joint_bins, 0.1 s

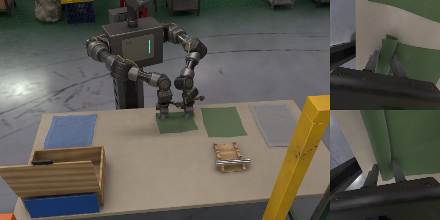R joints 99 -2 -115 74 -65 34 98, 501 2 23, -30 11 -95, 89 -32 -32, 35. L joints 102 0 -130 67 -72 40 42, 549 138 22, -31 11 -95, 89 -32 -33, 35. Torso joints 641. Base. Camera 1833 -647 1259, -70 35 -63, 43 90 1

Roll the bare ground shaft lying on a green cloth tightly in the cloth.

128 128 128 128 128 128 128 106 128 128 128 128 128 128 128 106 128 128 128 128
